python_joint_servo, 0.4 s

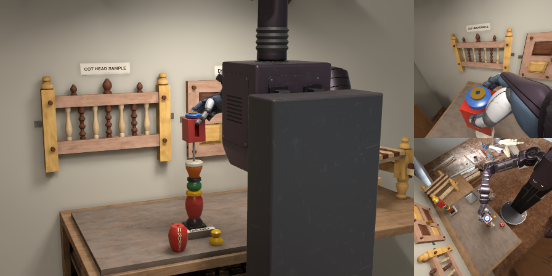R joints 68 44 -59 97 69 -51 66, 595 -63 379, 3 71 -70, 100 -4 0, 51, tips 12 8 104, 19 72 106, 5 72 105, -8 36 47, -18 35 43. Torso joints 859. Base. Camera -898 576 631, 89 -41 -19, -42 -91 0
arm.servo_j([1.180, 0.761, -1.037, 1.693, 1.200, -0.882, 1.160])
arm.gripper.move(0.051)
arm.move_thumb(0.012, 0.008, 0.104)
arm.move_index(0.019, 0.072, 0.106)
arm.move_middle(0.005, 0.072, 0.105)
arm.move_ring(-0.008, 0.036, 0.047)
arm.move_little(-0.018, 0.035, 0.043)
torso.move(0.859)
base.move(0.000, 0.000, 0.000)

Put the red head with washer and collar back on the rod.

arm.servo_j([1.089, 0.762, -1.082, 1.667, 1.143, -0.765, 1.141])
arm.gripper.move(0.037)
arm.move_thumb(0.014, 0.024, 0.103)
arm.move_index(0.019, 0.064, 0.105)
arm.move_middle(0.006, 0.064, 0.104)
